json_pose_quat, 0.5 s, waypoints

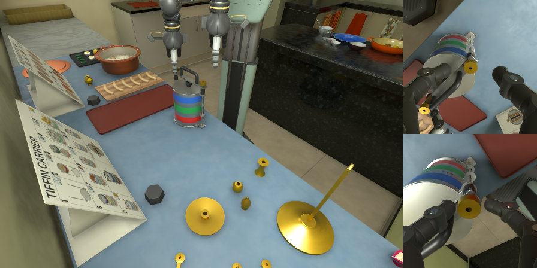R 494 -159 1085, 0 0 -100, -88 -47 0, 31, tips 0 -25 145, 23 102 129, 0 24 146, -23 102 129. L 545 37 1171, -1 1 -100, 97 25 -1, 45, tips 0 35 146, 23 -103 129, 0 -28 147, -23 -102 129. Base. Camera 1237 248 1456, -70 -26 -67, -37 93 2
{"right": {"position": [0.494, -0.159, 1.085], "rotation": [0.002, -0.859, 0.512, -0.001], "gripper": 0.031, "thumb": [0.000, -0.025, 0.145], "index": [0.023, 0.102, 0.129], "middle": [0.000, 0.024, 0.146], "ring": [-0.023, 0.102, 0.129]}, "left": {"position": [0.545, 0.037, 1.171], "rotation": [0.005, -0.611, -0.792, -0.001], "gripper": 0.045, "thumb": [0.000, 0.035, 0.146], "index": [0.023, -0.103, 0.129], "middle": [0.000, -0.028, 0.147], "ring": [-0.023, -0.102, 0.129]}, "base": [0.000, 0.000, 0.000]}

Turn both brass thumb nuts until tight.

{"right": {"position": [0.494, -0.158, 1.085], "rotation": [0.002, -0.857, 0.515, -0.001], "index": [0.023, 0.103, 0.129], "middle": [0.000, 0.023, 0.146]}, "left": {"position": [0.561, 0.001, 1.121], "rotation": [0.003, -0.521, -0.853, -0.001], "gripper": 0.028, "thumb": [0.000, 0.024, 0.143], "index": [0.023, -0.099, 0.132], "middle": [0.000, -0.016, 0.144], "ring": [-0.023, -0.099, 0.132]}, "base": [-0.001, 0.000, 0.000]}
